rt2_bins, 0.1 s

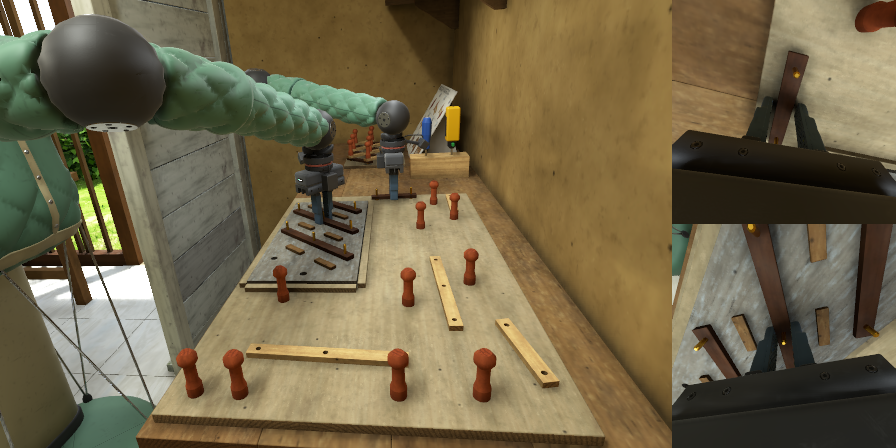R 704 285 43, 0 0 -100, 56 83 0, 19. L 848 506 32, 0 0 -100, 16 -99 0, 30. Camera 969 -577 387, -24 89 -37, 97 24 -7

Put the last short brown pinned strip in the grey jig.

0 128 128 128 128 128 128 255 128 128 128 129 128 128 255
